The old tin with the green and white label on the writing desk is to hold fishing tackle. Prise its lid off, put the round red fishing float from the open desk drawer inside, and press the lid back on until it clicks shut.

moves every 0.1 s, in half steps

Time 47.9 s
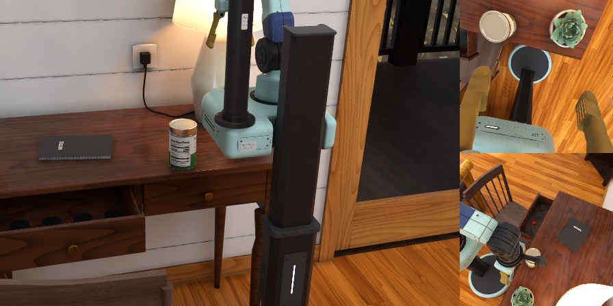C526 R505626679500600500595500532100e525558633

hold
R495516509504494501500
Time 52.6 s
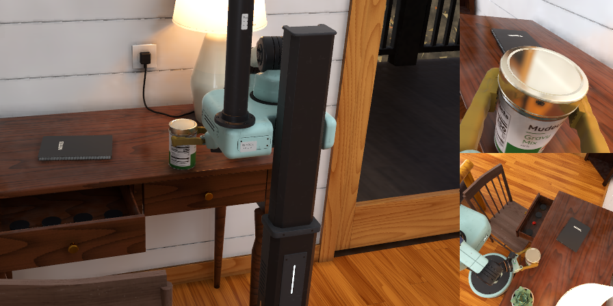C526 R472692675410520538539500592077e523631667

hold
hold
R502502501496498492500
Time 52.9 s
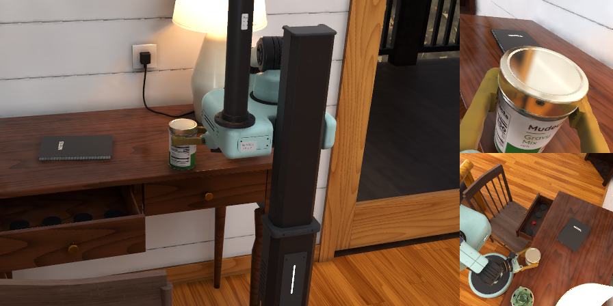C526 R472692675410521538538500592077e523631667

R502506501492498479500
R502508501489500469500
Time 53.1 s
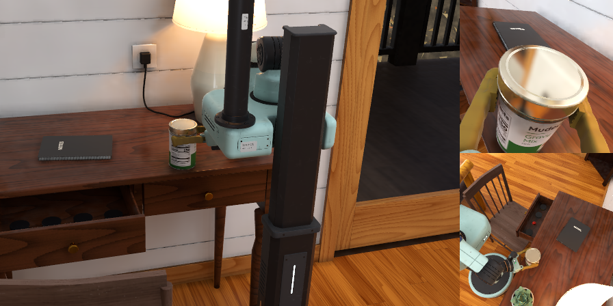C526 R472692675412530536538501593077e522627668

R502510501487500467500
R503512499487500467500
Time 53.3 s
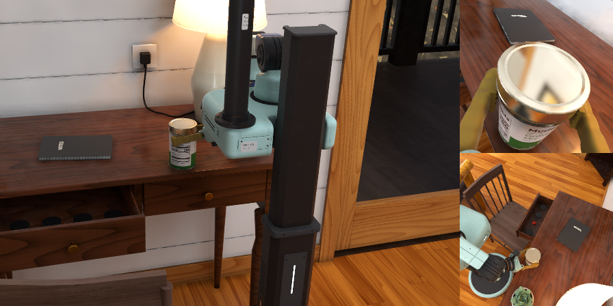C526 R472692675416541535538501592077e519621669

R503514499486500464500
R503514499488500471522
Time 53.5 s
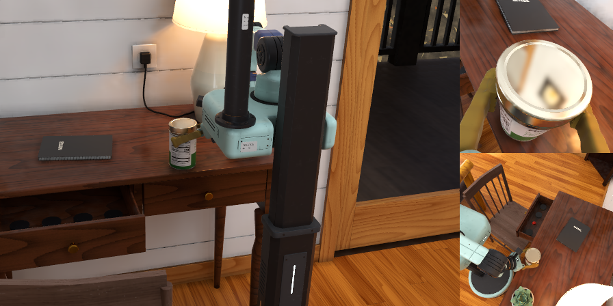C526 R473693675421552533538500592077e516615669

R501510498493500483500
hold
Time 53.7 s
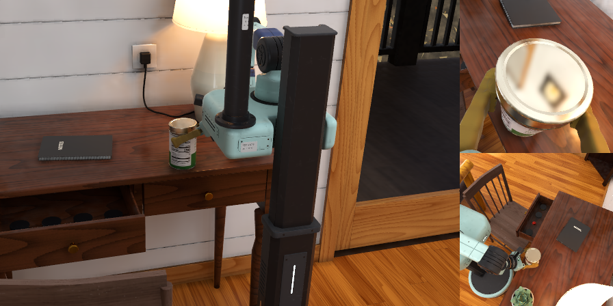C526 R473693675423555532539500592077e514612668

hold
hold
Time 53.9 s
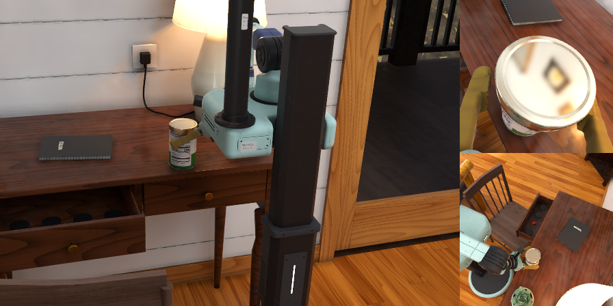C526 R473694675423556532538500592100e513612668

R500500500
R500492500498498493500
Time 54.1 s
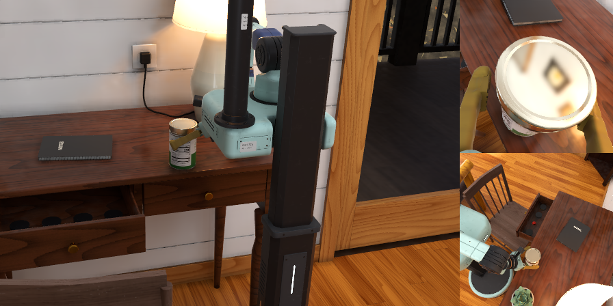C526 R473694675424557532538500592100e513612668

R499480502490498478500
R497470501485500466500
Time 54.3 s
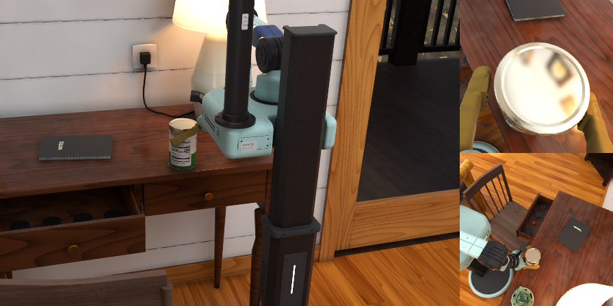C526 R473691675430565528538500593100e512606667

R497468501485500462500
R498468499484500464500
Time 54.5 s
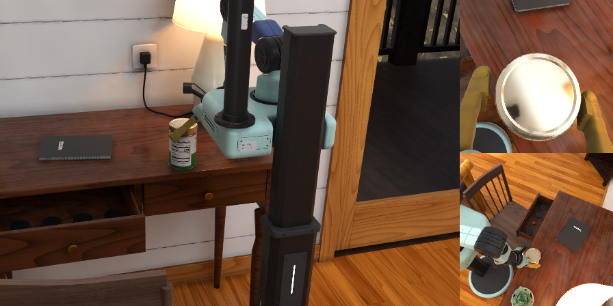C526 R472688675439576525538500593100e508595663

R498466499484500464500
R500474500490500472500
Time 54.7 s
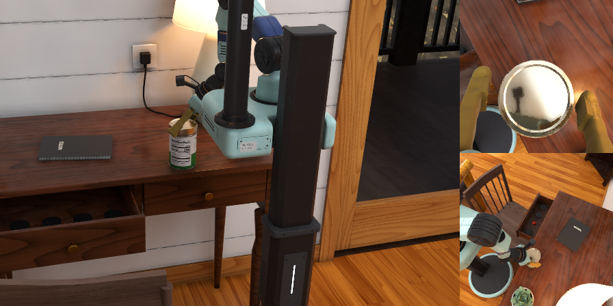C526 R472684675449584521538500593100e506586658

R501488503496500486500
hold
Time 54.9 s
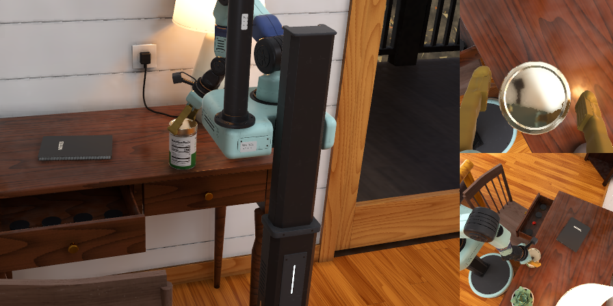C526 R472684675452586520538500593100e505583656

hold
R500500500
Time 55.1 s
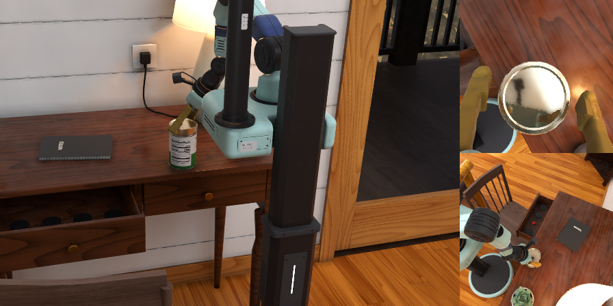C526 R472684675452586520538500593100e505583656

R500500500500500500480
hold
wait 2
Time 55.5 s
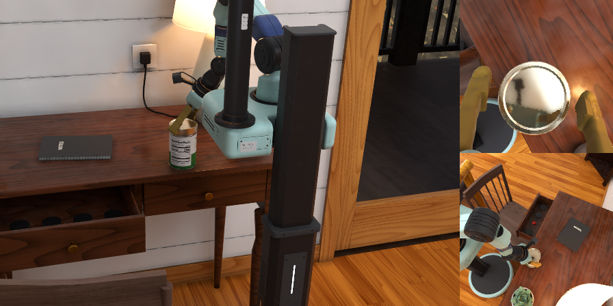C526 R472684675452586520538500593096e505583656

hold
hold
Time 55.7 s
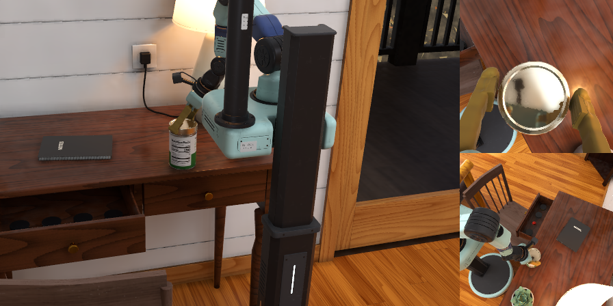C526 R472684675452586520538500593084e505583656

R501498498
R501488498
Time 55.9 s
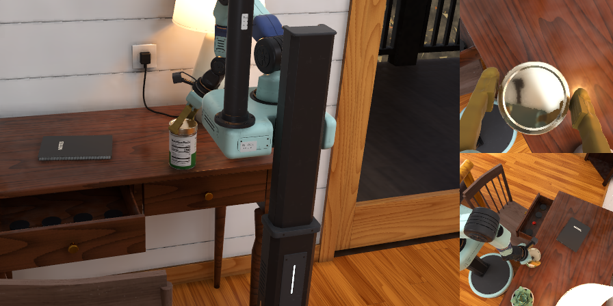C526 R472684675452586520538500593084e505583656

R500478500
R500472500
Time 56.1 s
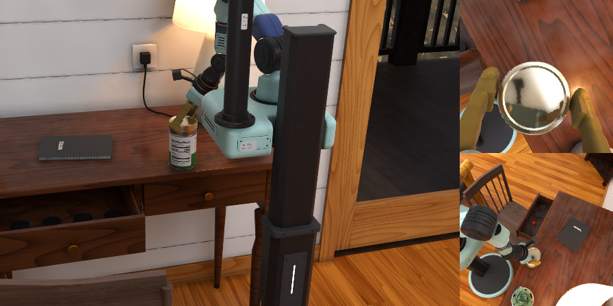C526 R472681675453586520538500593084e506581655

R500474500
R500484500
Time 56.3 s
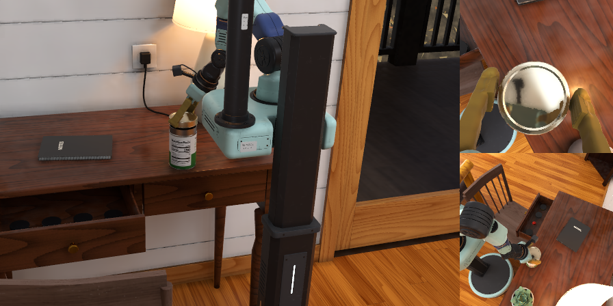C526 R472678675453586520538500593084e507578653

hold
hold
R502500501
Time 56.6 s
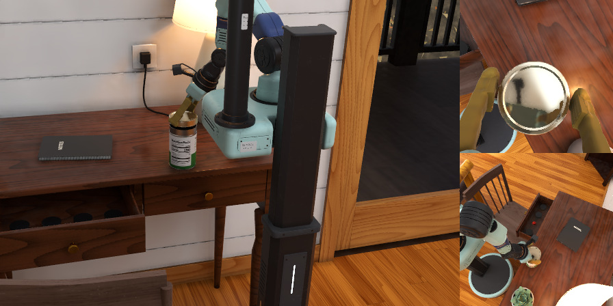C526 R472678675452586520538500593084e507578653

hold
R489494496
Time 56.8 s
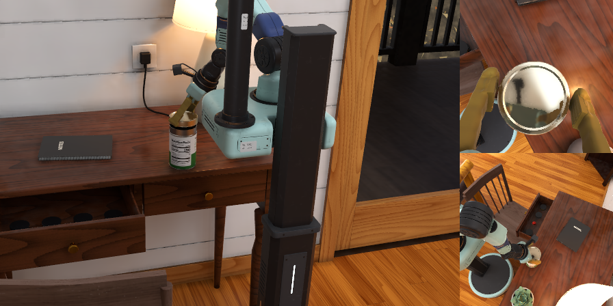C526 R472678675452586520538500593084e507578653

R467484492
R440482485500502500500
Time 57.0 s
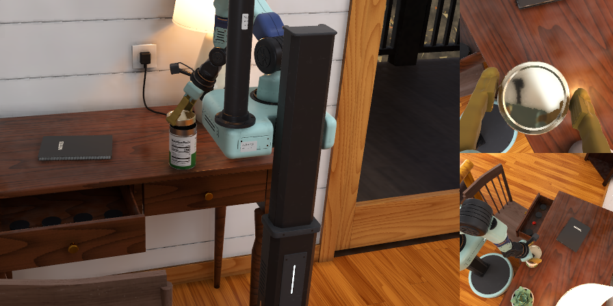C526 R469676674453586520538500592084e506577651

R418490481500504500500
R406500479499506502500
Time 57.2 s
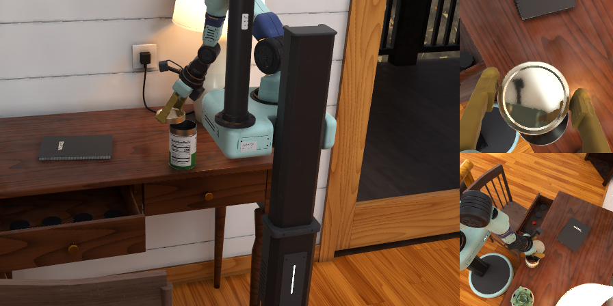C526 R461675672454586521540499592084e501577647

R402508478499508502500
R408524480499508502500
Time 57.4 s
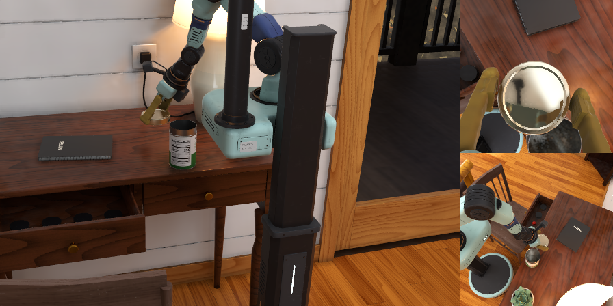C526 R451676670454586522542499591084e496579644

R421548480499508502500
R440570484499506502500
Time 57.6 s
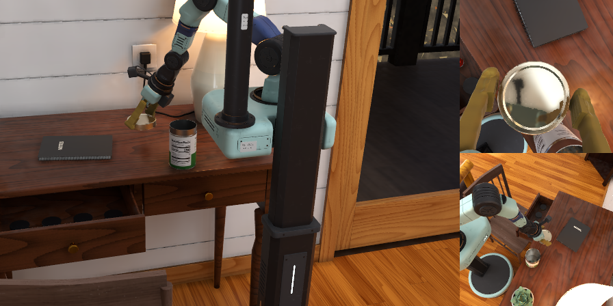C526 R442681668455586523545500589084e490585642

R465588491
R486596498
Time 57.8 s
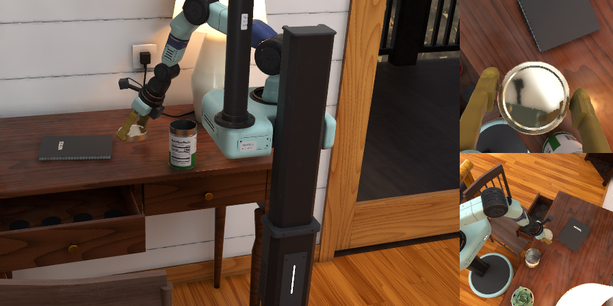C526 R438687667455586524546500589084e486594641

R498594499
R502582501
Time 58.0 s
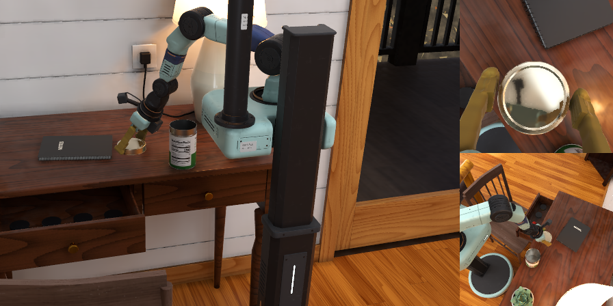C526 R437700667455586524546500589084e484603642

R502566501
R504548499
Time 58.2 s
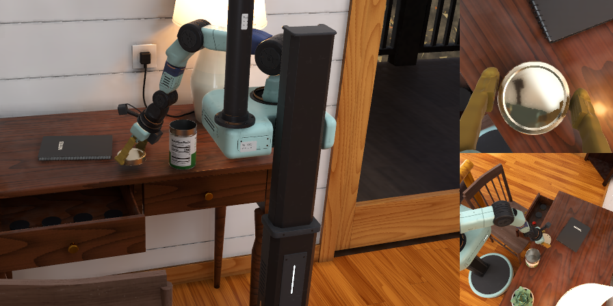C526 R437707667454586524546500589084e483610642

R504534499
R502522501500502500516
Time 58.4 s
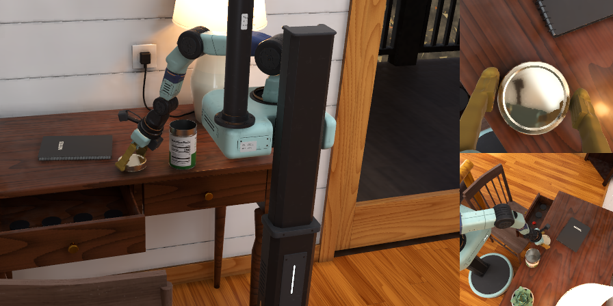C526 R437711666454586524546500589084e483614642

hold
R502502501
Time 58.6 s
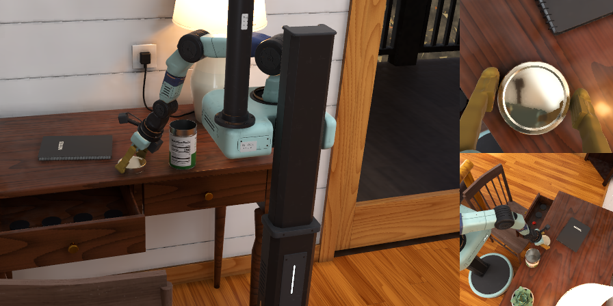C526 R437712667455586524547500588084e483615642

hold
hold
